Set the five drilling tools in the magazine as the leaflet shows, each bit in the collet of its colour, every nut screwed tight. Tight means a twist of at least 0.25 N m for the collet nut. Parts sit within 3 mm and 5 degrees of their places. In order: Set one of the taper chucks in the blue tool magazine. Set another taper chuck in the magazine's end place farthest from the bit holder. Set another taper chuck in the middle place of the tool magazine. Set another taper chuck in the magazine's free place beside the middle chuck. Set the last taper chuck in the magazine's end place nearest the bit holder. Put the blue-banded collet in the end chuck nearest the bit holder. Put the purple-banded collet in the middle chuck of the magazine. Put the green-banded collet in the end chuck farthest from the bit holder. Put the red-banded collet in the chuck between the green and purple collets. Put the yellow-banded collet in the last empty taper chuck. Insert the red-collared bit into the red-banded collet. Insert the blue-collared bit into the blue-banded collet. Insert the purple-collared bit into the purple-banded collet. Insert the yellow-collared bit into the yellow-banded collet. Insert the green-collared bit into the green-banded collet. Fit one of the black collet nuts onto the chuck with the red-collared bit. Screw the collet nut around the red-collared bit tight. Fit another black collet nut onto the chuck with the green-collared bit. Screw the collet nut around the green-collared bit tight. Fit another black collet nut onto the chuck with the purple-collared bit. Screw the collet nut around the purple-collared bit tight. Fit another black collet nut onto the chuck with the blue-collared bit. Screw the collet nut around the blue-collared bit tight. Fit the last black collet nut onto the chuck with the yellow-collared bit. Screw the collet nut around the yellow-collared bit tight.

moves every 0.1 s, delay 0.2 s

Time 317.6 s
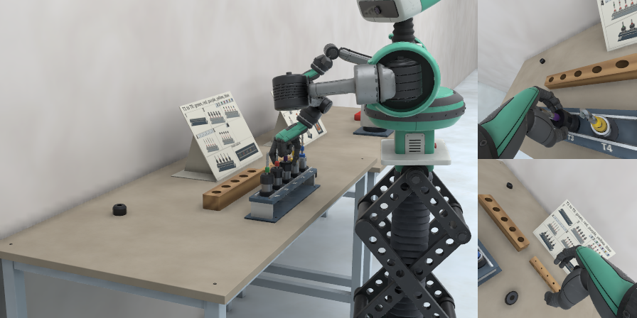C514 R559603864500600499401500512058t515510624i524583625m506583625r490540566l478540559e665577860 L541634782500600500600500504035t516479624i524429625m506429625r490459563l479461557e537568707

L501499499501554500500r500500497l500500498
L501499499501554500500l500500498e501481461
L501499499500554499500t500475493r499499497l500499498
L501499499501552499500e503468487
L501498499502541499500e504462503
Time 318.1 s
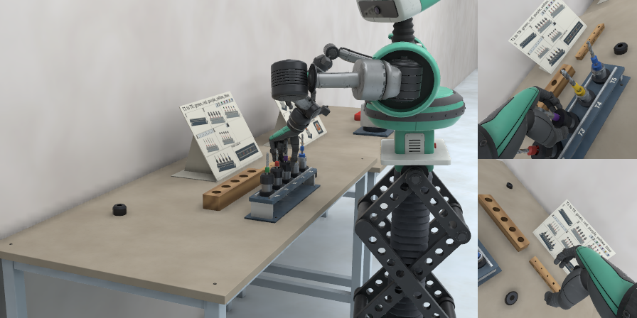C514 R559603864500600499401500512058t515510624i524583625m506583625r490540566l478540559e665577860 L541635782500600499557499418035t516478624i524429625m505429625r491459559l479460553e535557685

L500498499501529499500r500499498l500499498
Re502497500 L499498500500524500500e502482509
L498498500500522500500e498511497
Re499502500 L499499500500524500500e496536486
L499499499500530500500t500477494i499512497m500513496r500499500e497554484
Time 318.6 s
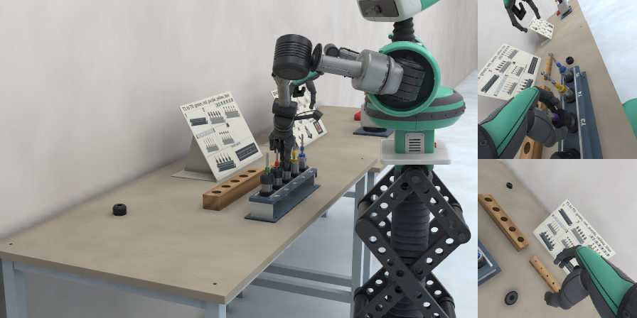C514 R559603864500600499401500512058t515510624i524583625m506583625r490540566l478540559e665577860 L542635781499600499495499400035t515479624i524429625m505429625r490458556l478458551e536543685

L500499499500535500500t500479495i499510498m501512497e500555495
L501500498500539499500i499511497
L499500499500546500500t500477494i498512497m500514496
L499500499500552500500t501476493i498513496m500515494
L500500499500555500500i498513497
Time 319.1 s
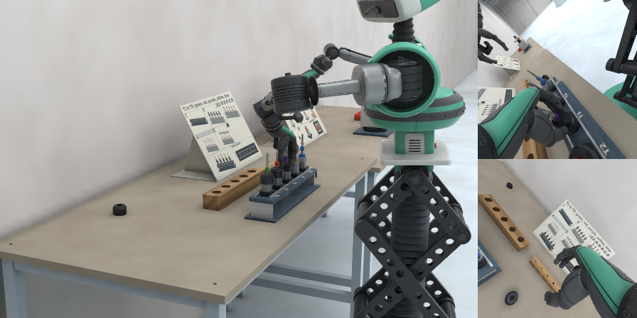C514 R559603864500600499401500512058t515510624i524583625m506583625r490540566l478540559e665577860 L541634781500600500438500422035t515478624i525429625m506428626r490457556l478458551e535566682

L499500499500555500500m500515495e505502552
L499500499500555501500
L499500499499555501500
L500500499499555501500
L499500499499555501500
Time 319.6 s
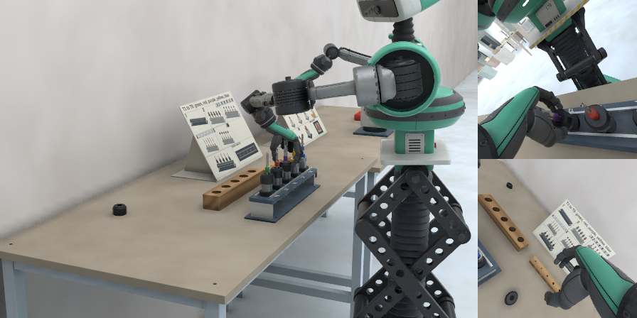C514 R559603864500600499401500512058t515510624i524583625m506583625r490540566l478540559e665577860 L541634781500600501401500511035t514478624i525430625m506428626r490457556l478458551e537571706

L499500499500555501500t503475493e513501531
L499499500500546501500
L500499500499525501500
L500499499499508501500
hold
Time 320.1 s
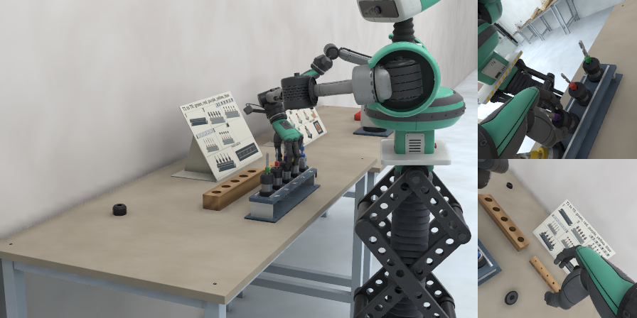C514 R559603864500600499401500512058t515510624i524583625m506583625r490540566l478540559e665577860 L541634781500600501447500585035t515479624i525430625m506429626r490457556l478458551e544571724

L499500499500500500500
hold
hold
Lt501484496i498507498m500508497
L499499499500498500500t500497500i500501500m500501500
L500499499500491500500t500501500i500499500m500499500
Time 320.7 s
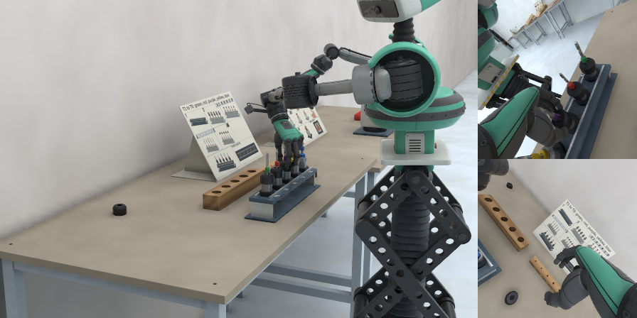C514 R559603864500600499401500512058t515510624i524583625m506583625r490540566l478540559e665577860 L541635781500600500450500587035t515479624i525430625m506429626r490457556l478458551e545571726

L500500499500481500500t500501500i500499500m500499500
L500500499500466500500t501501500i500498500m500498500
L501500500500454500500t501501500i500497500m500498500
L501500499500448500500t501505500i500493500m500494500r500501502l500501502e488510465
L500500499501447500500t500503500m500495499r500501504l500501503
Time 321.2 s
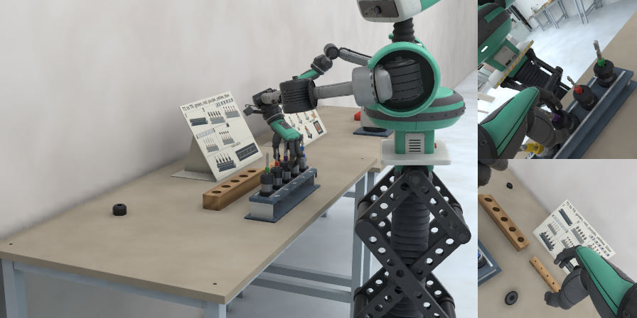C514 R559603864500600499401500511058t515510624i524583625m506583625r490540566l478540559e665577860 L541634781499600500422500562040t515482624i525428626m506426626r490457556l478458551e544573722

L500500500501447500500i499497500m500497499r500503505l501502506
L501499500501447500500r500501506l500501504e492507449
L501499500501447500500t500499500l500500502
L501499500501447499500r500499503l500500502
L501500500501447499500r500500502e501498451
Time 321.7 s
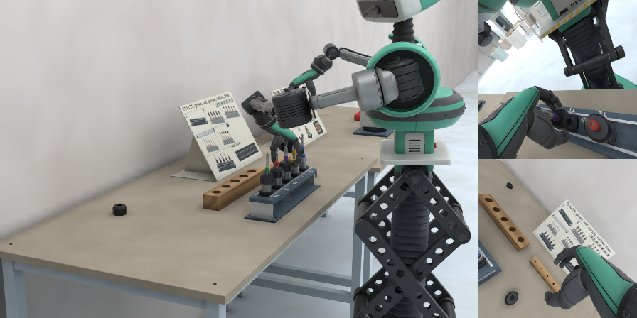C514 R559603864500600499401500511058t515510624i524583625m506583625r490540566l478540559e665577860 L541634781499600499405498470049t515485624i524422626m506422625r490460562l478460556e538578700

L501500500501447500500r500500502
L501499500501450500500l500500501
L501499500501454500500r500501501
L501499500501457500500e503497483
L501499501500458500500l501501501
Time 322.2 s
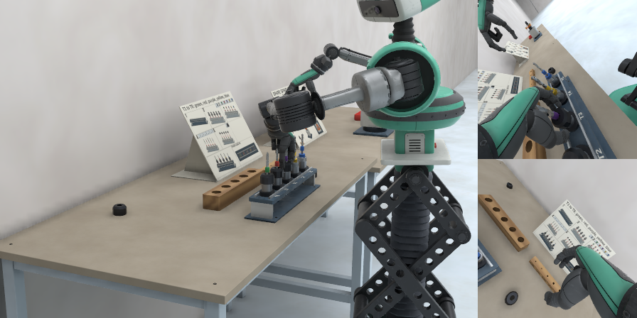C514 R559603864500600499401500512058t515510624i524583625m506583625r490540566l478540559e665577860 L541635781500600499469499405048t515484624i524422626m506422625r490459565l478460558e538576677

L501500501500457500500
L501500501500453501500
L501500501500449501500
L500500501500447501500
L500499501499447501500e502520540
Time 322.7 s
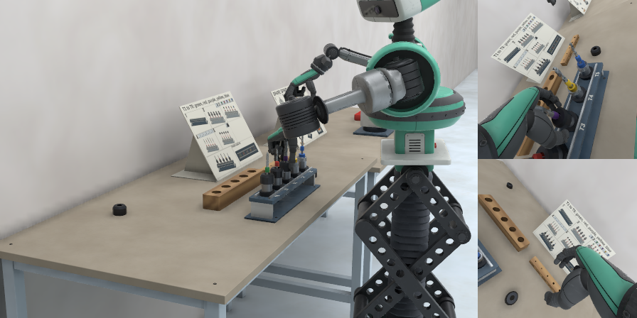C514 R559603864500600499401500512058t515510624i524583625m506583625r490540566l478540559e665577860 L541635781501600499550499413048t515484624i524422626m506422625r490460566l479461559e539579674

L500500501498447501500
L500500501498448501500
L501500500498452501500e511516546
L501500500498455501500e505500543
L501500500499454500500e493466544
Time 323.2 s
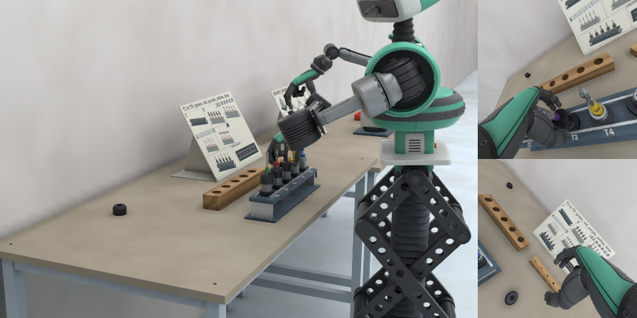C514 R559603864500600499401500512058t515510624i524583625m506583625r490540566l478540559e665577860 L540635782501600501599499483048t515484624i524422626m506422625r490460566l479461559e542591693

L500499500499451500500e489444546
L498497499498461500500e495454535
L499498499498481500500
hold
L501499499
